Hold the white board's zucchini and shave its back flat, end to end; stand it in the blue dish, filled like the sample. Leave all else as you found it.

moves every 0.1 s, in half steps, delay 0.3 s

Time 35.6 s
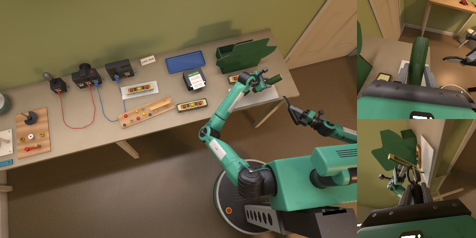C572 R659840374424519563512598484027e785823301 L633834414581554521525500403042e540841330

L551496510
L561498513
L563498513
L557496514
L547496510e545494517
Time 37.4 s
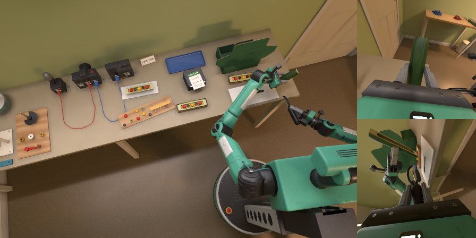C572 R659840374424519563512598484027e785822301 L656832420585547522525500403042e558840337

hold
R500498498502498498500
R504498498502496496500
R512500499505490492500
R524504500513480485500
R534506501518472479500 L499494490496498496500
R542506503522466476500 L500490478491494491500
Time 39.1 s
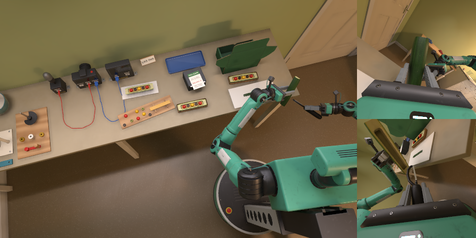C572 R688844377408538514539575553027e795788305 L659822393594518528534444425042e559861313

R550506504529458492500 L503472432465496465500
R552506504529458492500 L503474434467498466500
R554506504530458494500 L502480446474500474500
R554506504530458496500 L501486464483502483500
R553506506530458496500 L501490482491502491500
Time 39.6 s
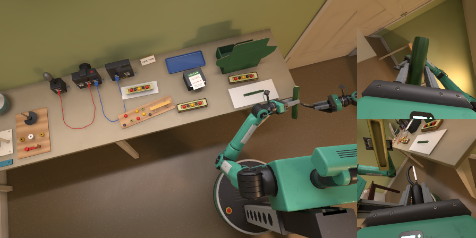C572 R703846379412546490518552584027e794790307 L660815374595497531513414451042e567871292

R553506506530458498500 L500496494
R555506506530458500500
R555506506528456502500e488508527
R555506506528456502500
R555504506528456504500
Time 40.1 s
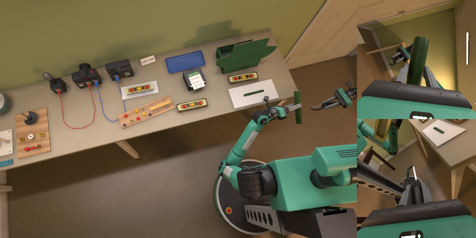C572 R718848380421554470482526595027e792793312 L661814369595491531505409459042e569873287

R548504504524460504500
R538504503520468502500
R524502502514478501500 L498498496
R512498499
R504498498502496500500
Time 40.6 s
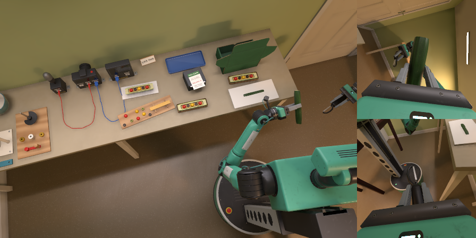C572 R732850382433560456447503585027e789795318 L661814369595491531505409458042e569873287

hold
hold
hold
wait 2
R496496496
hold
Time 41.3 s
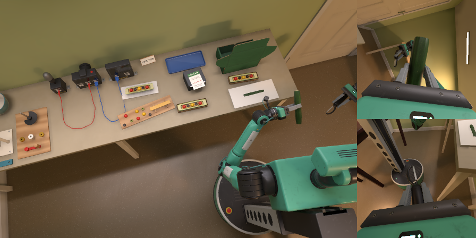C572 R734850383436561454442500582027e789795319 L661814369595491531505409458042e569873287

hold
hold
B501498503
B505493512
B511485524
B517478537
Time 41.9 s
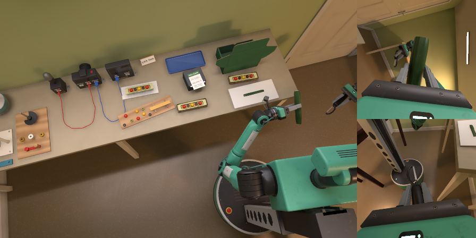C572 R734850383436561454442500581027e789795319 L660814369595491531505409458042e569873287

B522471549
B526466558
B529462565
B533459571
B534457574
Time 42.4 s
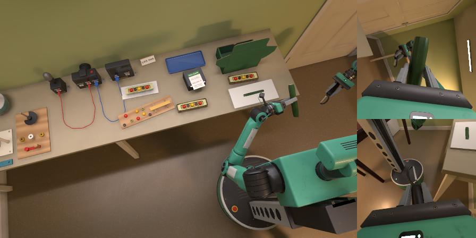C572 R724850408443561445430500572027e788795353 L654814383589491545512409460042e576873288

B534458574
B534458573
B532460569
B529464563
B524469554
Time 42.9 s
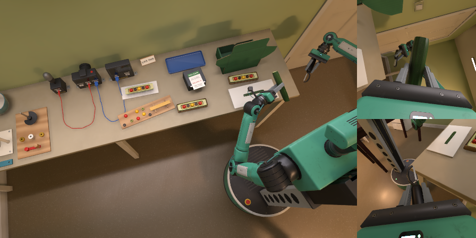C572 R697850448461561431413500550027e773795413 L636814405573491568522409465042e588873291

L500496494 B519475544
B514481533
B509488520
hold
hold
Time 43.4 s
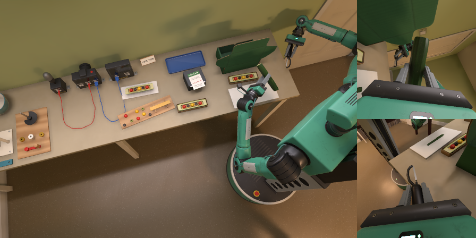C572 R672850470475561425405500532027e754795450 L621814416558491581529409470042e595873295

hold
hold
hold
R496500500500498500500
R488500497500496500500
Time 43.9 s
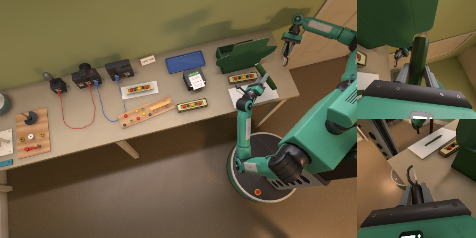C572 R671850471476562425405500531027e752795452 L620814416557491581529409470042e595873296

R467508494502488500500
R448516496502480500500
R432522497502476500500
R424524498504472500500
R423522496504472500500
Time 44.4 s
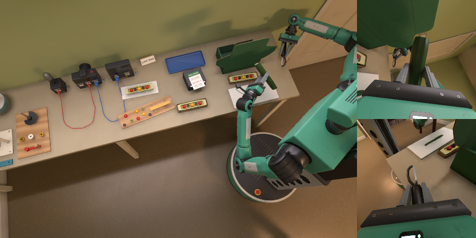C572 R664852471482562423403500522027e744799456 L620814416557491581529409470042e595873296

R429522495504474500500
R448520498502482500500
R466518499502488500500
R486518497
R496518496
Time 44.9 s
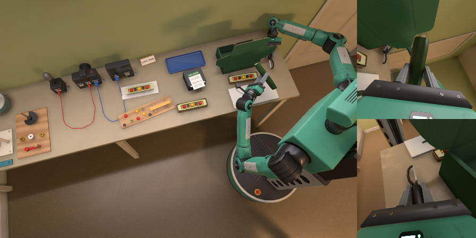C572 R645859471501563422400500499027e719808460 L619814417557491581529409470042e595873296

R500514496
hold
R502504498
hold
hold
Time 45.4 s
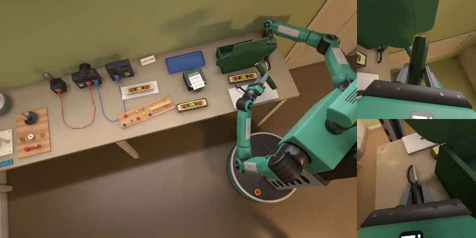C572 R643863471503564423400500496027e716809460 L620814416557491581529409470042e595873296

hold
R500504496502500500521
hold
R500502496500500500500
hold
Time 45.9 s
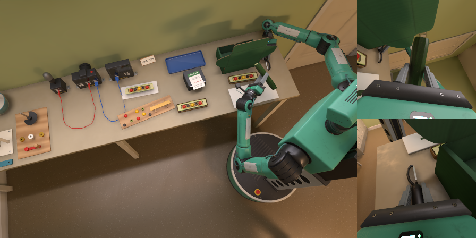C572 R643863471503564423400500496035e716810460 L620814416557491581529409470042e595873296

hold
L500498496
R502496498
R502490498
R502474498
R504454498
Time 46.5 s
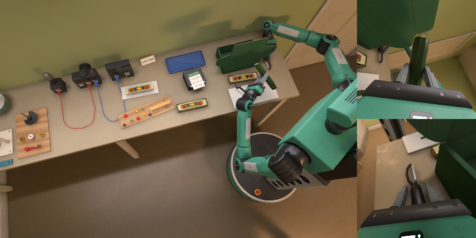C572 R643863471503563423400500496048e716810460 L620814416557491581529409470042e595873296

R512446499
R526450504
R541462507498504500500
R549478506494512498500
R548486498488524497522
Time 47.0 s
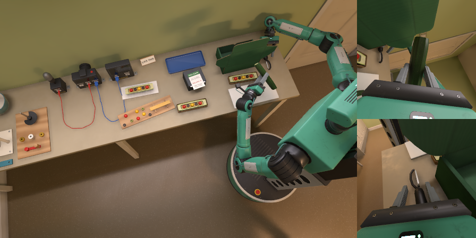C572 R646853472503564423400500496048e720806461 L619814416557491581529409470042e595873296

R539486491484536497500e563488487
R533484479480542496500
R528480472477544494500
R523478466477546494500
R521478460475546494500
